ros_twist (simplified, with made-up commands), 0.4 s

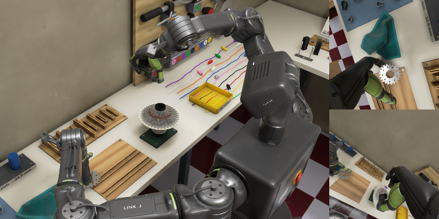R 426 25 388, 0 0 -100, 100 0 0, 29, tips 16 17 107, 16 77 108, 6 44 74, -10 40 66, -21 39 60. L 514 225 65, 24 -67 -70, 24 -66 71, 96, tips 15 12 123, 24 -105 124, 6 -106 126, -10 -41 66, -21 -39 60. Base. Camera -211 768 1067, 47 -62 -63, -77 -64 5

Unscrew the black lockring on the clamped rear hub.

right_twist: {linear: {x: 0.000, y: 0.000, z: 0.000}, angular: {x: 0.00, y: 0.00, z: 0.00}}
right_gripper: {position: 0.029}
right_thumb: {thumb_x: 0.000, thumb_y: 0.000, thumb_z: 0.000}
right_index: {index_x: 0.000, index_y: 0.000, index_z: 0.000}
right_middle: {middle_x: 0.000, middle_y: 0.000, middle_z: 0.000}
right_ring: {ring_x: 0.000, ring_y: 0.000, ring_z: 0.000}
right_little: {little_x: 0.000, little_y: 0.000, little_z: 0.000}
left_twist: {linear: {x: 0.003, y: -0.008, z: -0.002}, angular: {x: 0.00, y: 0.00, z: 0.00}}
left_gripper: {position: 0.096}
left_thumb: {thumb_x: 0.000, thumb_y: 0.000, thumb_z: 0.000}
left_index: {index_x: 0.000, index_y: 0.000, index_z: 0.000}
left_middle: {middle_x: 0.000, middle_y: 0.000, middle_z: 0.000}
left_ring: {ring_x: 0.000, ring_y: 0.000, ring_z: 0.000}
left_little: {little_x: 0.000, little_y: 0.000, little_z: 0.000}
cmd_vel: {linear: {x: 0.000, y: 0.000}, angular: {z: 0.000}}
